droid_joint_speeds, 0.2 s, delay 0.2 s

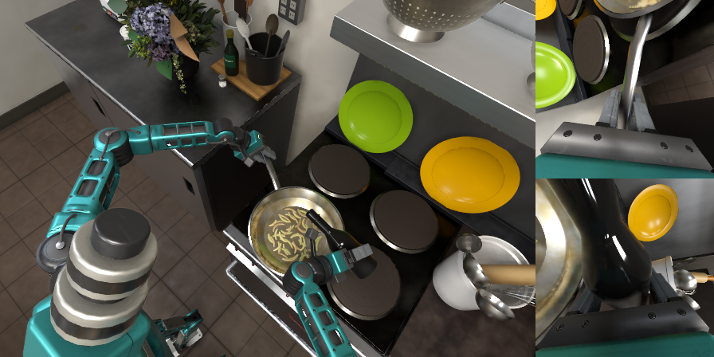R joints 87 29 -102 103 -164 82 21, 608 -126 117, 90 -19 -38, 33 -26 91, 72. L joints 79 55 -84 79 -90 43 -95, 635 290 61, 58 -34 -74, -67 32 -67, 24. Torso joints 222. Camera 235 -146 930, 34 37 -86, 79 -61 5

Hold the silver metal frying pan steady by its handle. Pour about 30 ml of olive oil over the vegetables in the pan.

[0.45, -0.18, -0.86, 0.11, -0.01, 0.17, 0.29, 0.34, -0.03, -0.01, 0.06, 0.00, -0.03, 0.03, 0.00, 1.00, -0.002]
